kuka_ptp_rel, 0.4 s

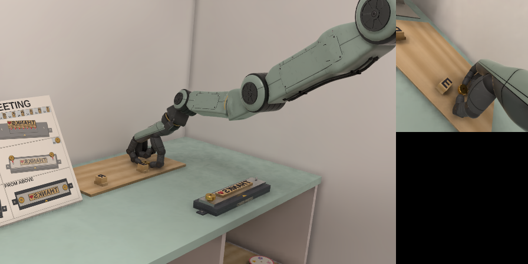R joints 14 51 29 23 -49 -40, 842 -105 7, 0 0 -100, 96 27 0, 17, tips 22 30 129, 23 81 131, 8 52 89, -13 48 80. Torso joints 647. Base. Camera -331 1103 585, 60 -75 -26, -76 -64 8

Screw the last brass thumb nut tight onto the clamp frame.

PTP_REL {A1 -0.01, A2 0.17, A3 -0.46, A4 0.09, A5 0.26, A6 -0.13}
GRIP(9.9)
SET_thumb({thumb_x 0.1, thumb_y 4.3, thumb_z 0.1})
SET_index({index_x 0.5, index_y -4.6, index_z -0.2})
